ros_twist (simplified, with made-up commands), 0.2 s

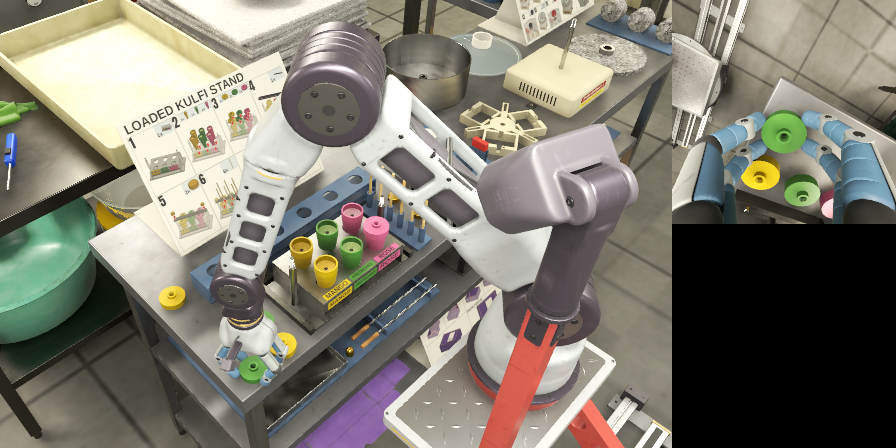R 585 275 15, 0 0 -100, 87 50 0, 39, tips 18 -28 147, 18 28 147, -18 28 147, -18 -29 146. Camera 36 609 992, 51 -50 -70, -70 -72 0

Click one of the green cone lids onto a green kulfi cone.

twist: {linear: {x: -0.002, y: -0.002, z: -0.001}, angular: {x: 0.00, y: 0.00, z: 0.00}}
gripper: {position: 0.035}
thumb: {thumb_x: 0.000, thumb_y: 0.000, thumb_z: 0.000}
index: {index_x: 0.000, index_y: -0.002, index_z: 0.000}
middle: {middle_x: 0.000, middle_y: 0.011, middle_z: 0.000}
ring: {ring_x: 0.000, ring_y: 0.006, ring_z: 0.000}
